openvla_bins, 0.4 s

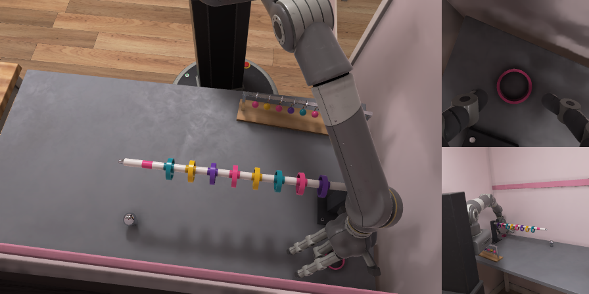R 315 284 881, 3 60 80, -98 19 -10, 67, tips 0 -47 176, 30 123 159, 0 44 178, -30 123 159. Base. Camera 1784, 0 -38 -92

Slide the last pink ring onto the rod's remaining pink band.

128 133 134 128 128 128 112 128 128 128 128 128 128 128 128 128 128 128 128 128 128 128
